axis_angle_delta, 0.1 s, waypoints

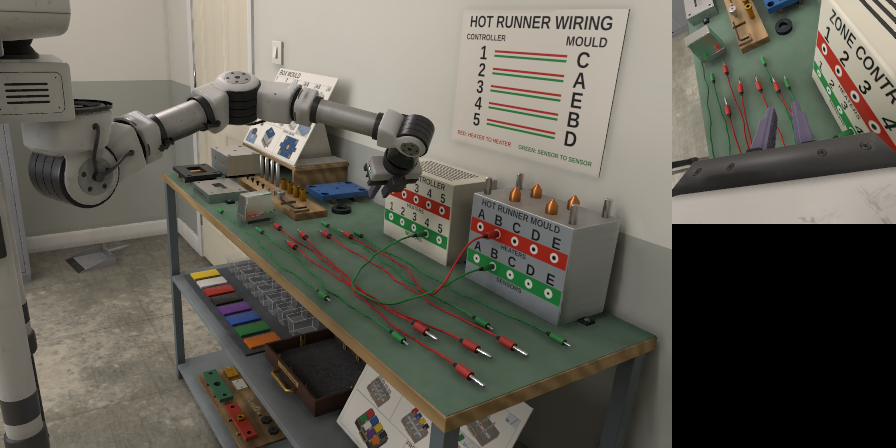R 870 54 153, 14 70 -70, 98 -20 -1, 21. Base. Camera 147 -995 505, 48 82 -32, 87 -50 3

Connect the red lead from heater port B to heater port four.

position: 0.6 6.3 -8.0; rotation: 0.00 0.00 1.00 11.4
base: 0.0 0.0 0.0
